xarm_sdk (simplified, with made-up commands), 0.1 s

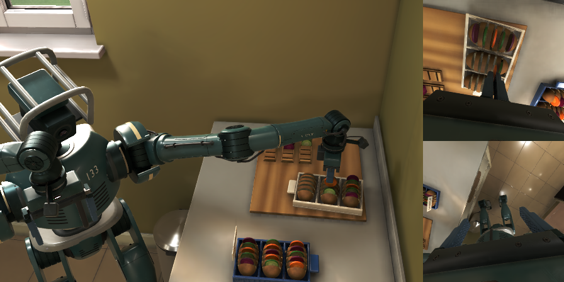R 348 -58 377, 0 0 -100, 0 -100 0, 110. L 336 714 109, -1 0 -100, 71 -70 -1, 4. Base. Camera 1137 -95 1136, -70 36 -62, 50 86 -7
right.set_servo_cartesian([347.8, -57.7, 376.7, -179.9, 0.0, 0.0])
right.set_gripper_position(850)
left.set_servo_cartesian([336.1, 714.3, 109.0, -179.7, 0.1, 45.6])
left.set_gripper_position(30)
base.move(0.0, 0.0, 0.0)

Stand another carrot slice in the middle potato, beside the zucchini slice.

right.set_servo_cartesian([347.6, -57.3, 376.8, -179.9, 0.0, 0.0])
left.set_servo_cartesian([334.3, 716.3, 100.0, -181.9, 0.2, 45.6])
left.set_gripper_position(38)
base.move(-0.2, -0.1, 0.0)
